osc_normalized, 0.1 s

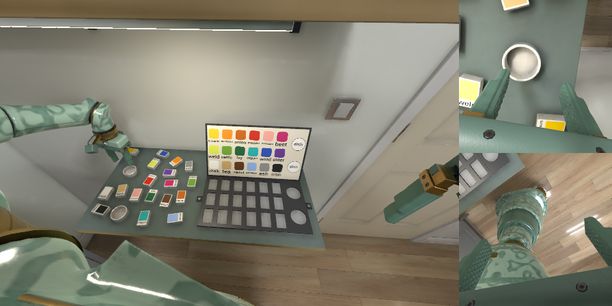R 294 -186 346, 0 0 -100, 0 -100 0, 110. L 350 597 61, -6 0 -100, -14 99 1, 59. Base. Head 24 46. Camera 112 33 566, 63 28 -72, 41 -91 0

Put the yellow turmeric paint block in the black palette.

[0.000, 0.000, 0.000, 0.000, 0.000, 0.000, -1.00, 0.018, 0.023, -0.002, -0.010, 0.004, 0.298, -0.07, 0.000, 0.000, 0.000, 0.000, 0.000]
